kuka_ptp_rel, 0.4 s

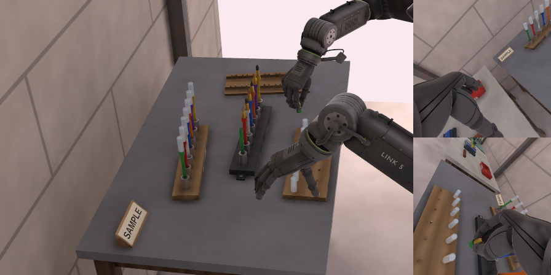R joints 49 65 -60 130 69 -55 2, 416 -151 938, 5 1 -100, 53 85 4, 4, tips 13 30 104, 20 47 106, 5 45 105, -8 34 49, -18 34 45. L joints -66 73 94 125 88 -81 18, 363 437 1117, 0 0 -100, -100 0 0, 81, tips 13 10 103, 18 -89 104, 3 -90 105, -11 -90 102, -24 -88 86. Torso joints 725. Base. Camera 217 1435 1929, 23 -80 -56, -97 -22 -9

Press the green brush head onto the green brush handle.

R: PTP_REL {A1 7.57, A2 -17.52, A3 -0.73, A4 -11.95, A5 -8.39, A6 -7.88, A7 7.90}
R: GRIP(0.0)
R: SET_thumb({thumb_x -1.0, thumb_y 3.0, thumb_z -1.1})
R: SET_index({index_x -0.2, index_y -1.4, index_z -0.9})
R: SET_ring({ring_x 0.2, ring_y 1.0, ring_z -0.9})
R: SET_little({little_x -0.4, little_y 1.0, little_z -1.1})
